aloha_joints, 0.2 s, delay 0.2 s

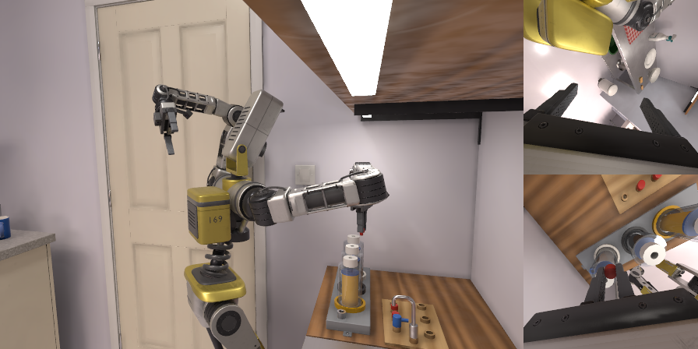R joints 108 43 -98 100 -77 92 116, 447 -181 230, 0 0 -100, -86 -52 0, 19. L joints 165 -8 -3 94 131 -98 -9, -171 34 558, 2 -64 -77, -1 -77 64, 110. Torso joints 404. Base. Camera -388 -1147 586, 41 90 -12, 91 -42 -2
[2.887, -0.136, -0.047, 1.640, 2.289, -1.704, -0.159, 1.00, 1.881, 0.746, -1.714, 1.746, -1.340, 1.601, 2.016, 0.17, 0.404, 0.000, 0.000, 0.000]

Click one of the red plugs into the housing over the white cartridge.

[2.888, -0.136, -0.048, 1.640, 2.288, -1.703, -0.159, 1.00, 1.865, 0.625, -1.691, 1.713, -1.333, 1.593, 1.999, 0.09, 0.404, 0.000, 0.000, 0.000]
